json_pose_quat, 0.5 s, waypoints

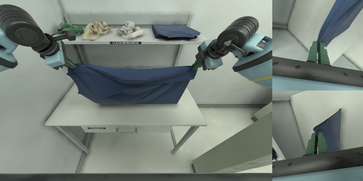R 585 -302 1166, 57 -1 -82, -82 -10 -57, 5. L 553 297 1191, 57 1 -82, -78 -30 -55, 5. Base. Head 0 43. Camera 137 0 1414, 73 0 -68, 0 -100 0
{"right": {"position": [0.585, -0.302, 1.166], "rotation": [0.199, -0.706, 0.642, -0.224], "gripper": 0.005}, "left": {"position": [0.553, 0.297, 1.191], "rotation": [0.180, -0.770, 0.563, -0.240], "gripper": 0.005}, "base": [0.000, 0.000, 0.000], "head": [-0.001, 0.750]}

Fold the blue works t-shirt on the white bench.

{"right": {"position": [0.560, -0.304, 1.234], "rotation": [0.223, -0.684, 0.650, -0.245], "gripper": 0.003}, "left": {"position": [0.541, 0.303, 1.242], "rotation": [0.216, -0.727, 0.599, -0.255], "gripper": 0.000}}
